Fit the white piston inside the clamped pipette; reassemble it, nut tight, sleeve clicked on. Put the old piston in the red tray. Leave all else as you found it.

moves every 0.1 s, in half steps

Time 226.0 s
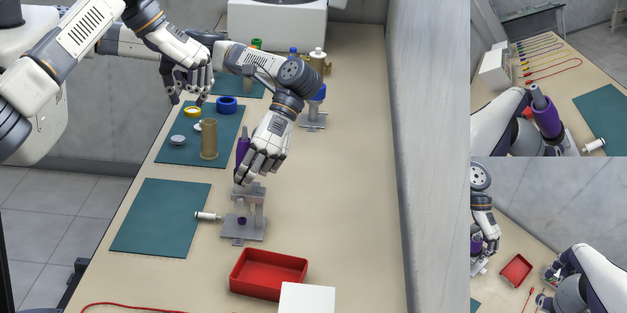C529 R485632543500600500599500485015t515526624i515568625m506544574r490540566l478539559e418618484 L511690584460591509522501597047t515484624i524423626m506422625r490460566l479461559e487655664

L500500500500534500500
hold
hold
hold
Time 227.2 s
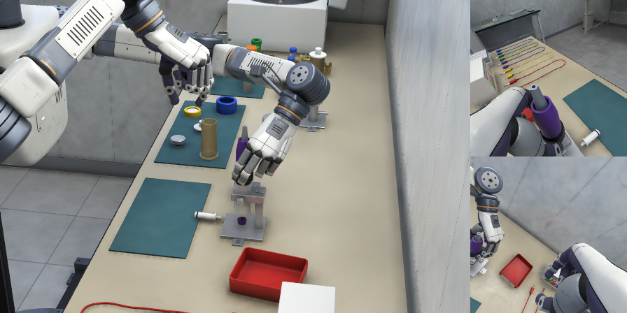C529 R485631543500600500599500485015t515526624i515568625m506544574r490540566l478539559e417618484 L511690584462591514537501593036t515480625i524430626m506429626r490460566l479461559e486654657

Lt502477494i499509497m500509496r500500497l500500497
Lt503471491i499513496m500513495l501500497
Lr500500497
L500498500500488500500t502472492i498515496m499514496r500500497l501499498e504496522
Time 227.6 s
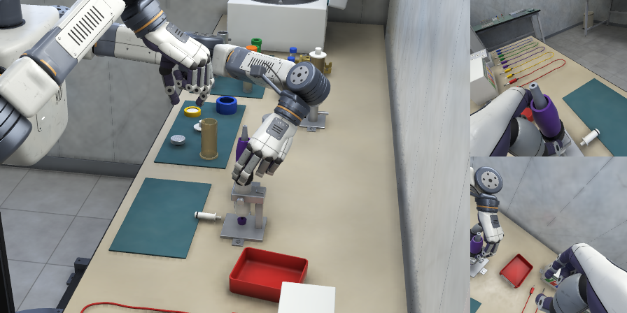C529 R485631544500600500599500485015t515526624i515568625m506544574r490540566l478539559e418618484 L511690584462591514536500593032t515477624i524431625m507430625r490460562l479461556e486654657

L501498502500468500500l500499498
L501500504502440499500i498514496r500500497l500500498
L503500508500412500500l500500498
L502500509500398500500r500499497l500499498e492492639
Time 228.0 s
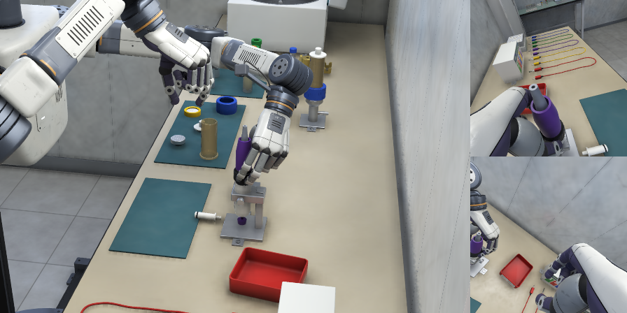C529 R485631544500600500599500485015t515526624i515568625m506544574r490540566l478539559e417618484 L511690584460592501500499600032t515478624i524431625m506431625r490460560l479460554e487655674

L499500508498402501500e485464624
L498500507500410500500
L499500506500418500500t503472491r499499498l500499499
L498500504500426500500
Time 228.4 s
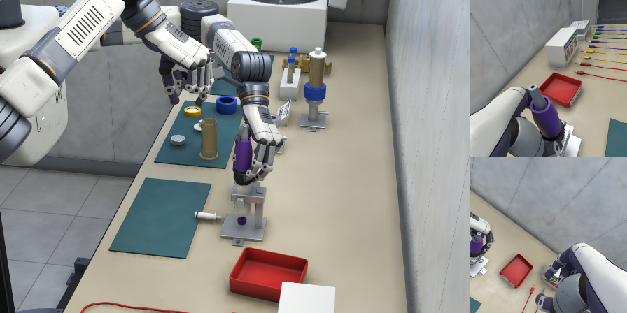C529 R485631544500600500599500485015t515526624i515568625m506544574r490540566l478539559e417618484 L511690585468592477440500580032t515477624i524431625m505430625r490459557l479459552e484647693

L495500504498430501500e491440522
L495500504498430501500r500498499l500500499
L495500504498426501500
L494500502501422502500
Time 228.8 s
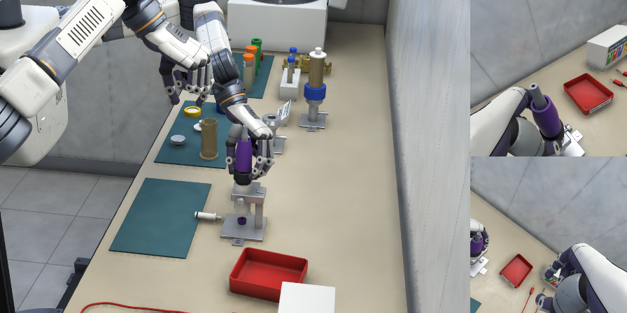C529 R485631544500600500599500485015t515526624i515568625m506544574r490540566l478539559e418618484 L511690585485591462407500537032t514477624i524431625m505430625r490457556l478458551e483638696

L493500500501416502500
L493500500500400500500e518490417
L492500499500388500500
L492500496500384500500e514494365
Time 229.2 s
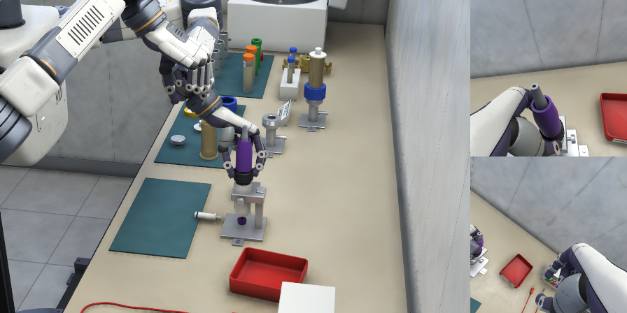C529 R485631544500600500599500485015t515526624i515568625m506544574r490540566l478539559e418618485 L510690585513591461405500469032t514477624i525431625m505430625r490457556l478458551e486636682

L494500495501392502500e506504368
L494500495501414502500e499510396
L495500496501442502500e496510428
L496500498501468502500t506473492i497515496m501514495
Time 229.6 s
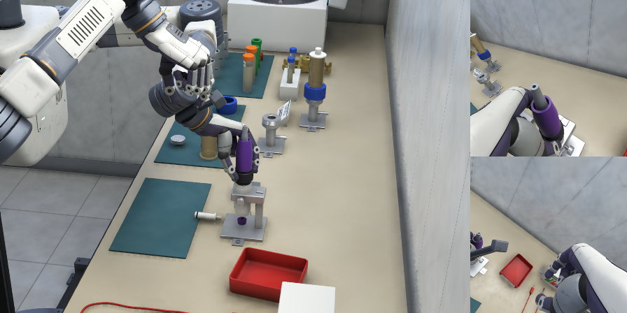C529 R485631544500600500599500485015t515526624i515568625m506544574r490540566l478539559e418618485 L510690585531591472433500426032t513477624i524431625m505430625r490457556l478458551e487637661

hold
hold
hold
L499500498500502500500t503475492i498514496m499513495
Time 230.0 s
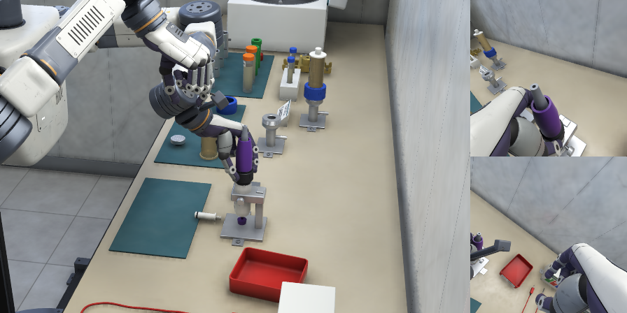C529 R485631544500600500599500485015t515526624i515568625m506544574r490540566l478539559e418618485 L510690585531591473435500424032t515477624i524431625m507430625r490457556l478458551e486638659

L500500500500508500500t501489498i499506499m500506499
L500500500500524500500t500501500i500499500m500499500
L503500500500546500500t500503500i500497500m500497500
L507500502500576500500t500504500i500496500m500496500e502488589
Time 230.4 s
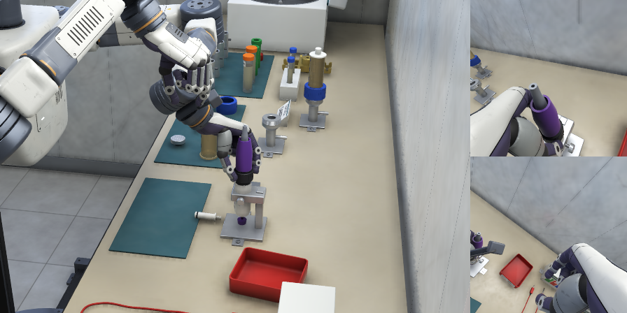C529 R485631544500600500599500485015t515526624i515568625m506544574r490540566l478539559e418618484 L510690584524591467419500441037t515479624i524428626m506427625r490457556l478458551e487637664

L508500504500600500500t500507500i500494500m500494500r500501502l500501501
L506498505500612500500t500505500r500502506l501502505e488500631
L508500504500614500500t500502500i500497500m500498500r500501504l501501504e482504619
L508500501500602500500r500502506l500500504e481502592
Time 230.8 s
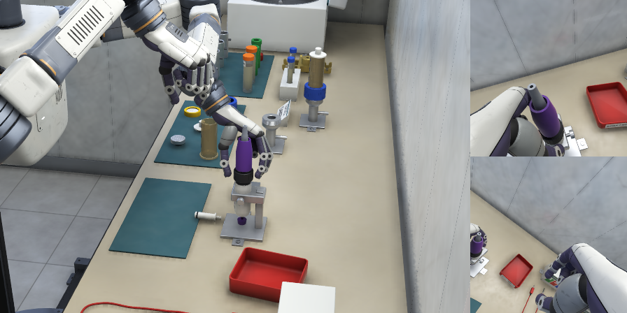C529 R485631544500600500599500485015t515526624i515568625m506544574r490540566l478539559e417618484 L511690585495592461401500512047t515484624i524422626m506422626r490458560l478460555e485636688

L507500500498586501500l500501504e485494556
L506498498498576501500l501501504
L507498500497572500500r500500502
L506500498497568500500r500500502
